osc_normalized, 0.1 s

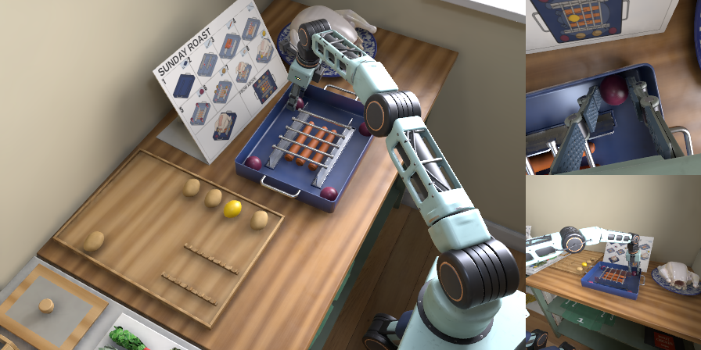R 629 -482 32, 20 -12 -97, 2 -99 13, 42. Base. Camera 130 609 1148, 31 -55 -78, -87 -49 0

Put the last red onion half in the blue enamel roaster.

[0.000, 0.000, 0.000, 0.000, 0.000, 0.000, 0.25, 0.000, 0.000, 0.000]
